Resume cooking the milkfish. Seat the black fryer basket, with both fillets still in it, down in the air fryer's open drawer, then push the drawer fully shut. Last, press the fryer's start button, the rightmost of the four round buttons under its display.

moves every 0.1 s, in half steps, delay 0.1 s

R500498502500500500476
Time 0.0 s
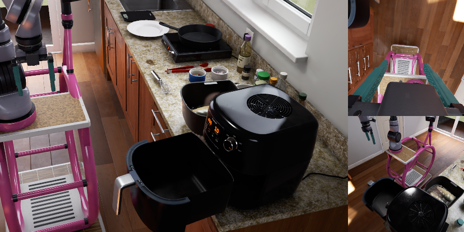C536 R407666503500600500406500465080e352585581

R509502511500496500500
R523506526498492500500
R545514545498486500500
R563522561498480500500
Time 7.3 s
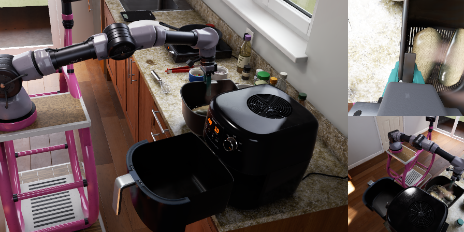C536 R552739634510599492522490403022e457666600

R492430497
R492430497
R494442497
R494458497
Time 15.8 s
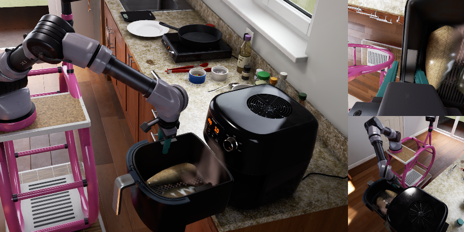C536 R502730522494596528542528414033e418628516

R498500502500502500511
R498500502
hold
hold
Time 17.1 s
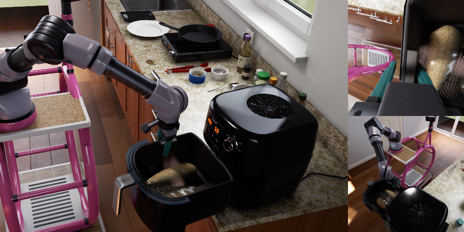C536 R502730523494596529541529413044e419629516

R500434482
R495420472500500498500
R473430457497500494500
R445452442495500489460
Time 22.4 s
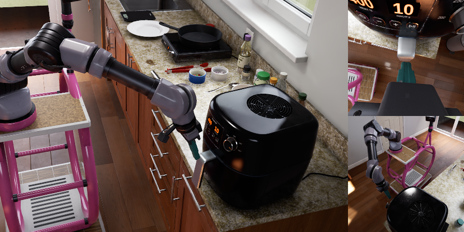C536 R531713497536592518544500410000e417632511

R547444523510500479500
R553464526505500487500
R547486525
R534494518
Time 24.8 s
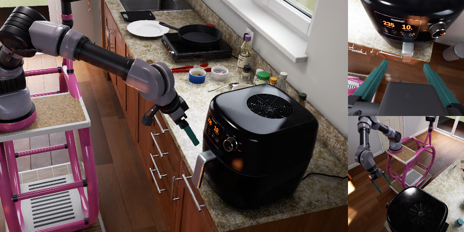C536 R522694495545586522543500410080e402621510

hold
hold
hold
hold
hold
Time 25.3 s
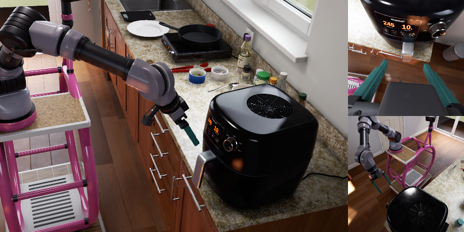C536 R522694495545586522543500410080e402621510

hold
hold
hold
hold
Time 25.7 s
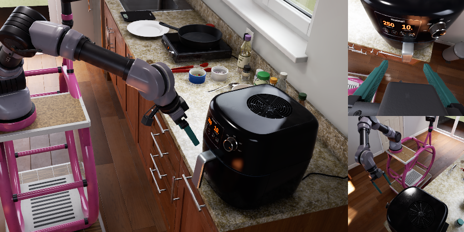C536 R522694495545586522543500410080e403621510

hold
hold
hold
hold
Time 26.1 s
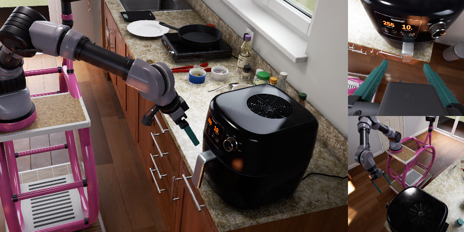C536 R522694495545586522543500410080e403621510

done
